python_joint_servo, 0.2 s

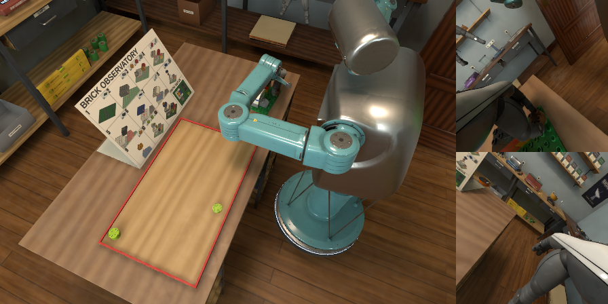R joints 128 98 -76 131 -95 91 -137, 419 -420 204, 0 0 -100, 98 -20 0, 96, tips 15 -12 123, 21 106 124, 4 106 125. L joints 100 3 -90 102 80 -54 5, 386 -153 30, 0 0 -100, 9 100 0, 15, tips 15 -26 124, 15 -67 125, 7 -45 63. Torso joints 144. Base. Camera 229 743 888, 21 -51 -83, -92 -40 1
right.servo_j([2.234, 1.712, -1.325, 2.287, -1.654, 1.595, -2.400])
right.gripper.move(0.096)
right.move_thumb(0.015, -0.012, 0.123)
right.move_index(0.021, 0.106, 0.124)
right.move_middle(0.004, 0.106, 0.125)
left.servo_j([1.748, 0.059, -1.570, 1.789, 1.397, -0.944, 0.087])
left.gripper.move(0.015)
left.move_thumb(0.015, -0.026, 0.124)
left.move_index(0.015, -0.067, 0.125)
left.move_middle(0.007, -0.045, 0.063)
torso.move(0.144)
base.move(0.000, 0.000, 0.000)

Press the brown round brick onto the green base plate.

right.servo_j([2.234, 1.712, -1.325, 2.285, -1.654, 1.595, -2.401])
left.servo_j([1.734, 0.056, -1.583, 1.781, 1.384, -0.936, 0.084])
left.gripper.move(0.001)
left.move_thumb(0.017, -0.052, 0.115)
left.move_index(0.019, -0.042, 0.116)
left.move_middle(0.007, -0.044, 0.063)
